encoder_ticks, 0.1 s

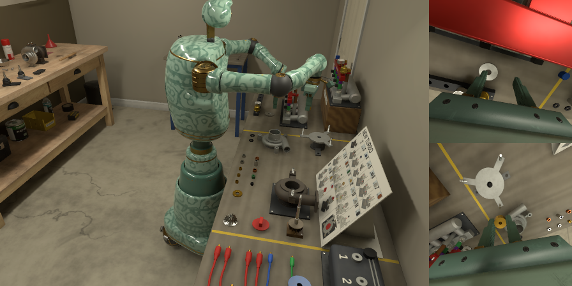R joints 97 18 -86 76 -129 117 -140, 531 -79 216, -1 -1 -100, -35 -93 1, 24. L joints 87 55 -100 116 106 -93 87, 406 245 84, 0 0 -100, -7 -100 0, 56. Torso joints 373. Base. Camera 222 -1550 851, -8 86 -50, 100 10 0
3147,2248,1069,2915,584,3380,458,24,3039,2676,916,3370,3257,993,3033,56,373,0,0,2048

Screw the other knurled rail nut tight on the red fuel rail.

3136,2183,1063,2839,581,3355,425,1,3039,2674,916,3371,3256,993,3035,56,374,0,0,2048
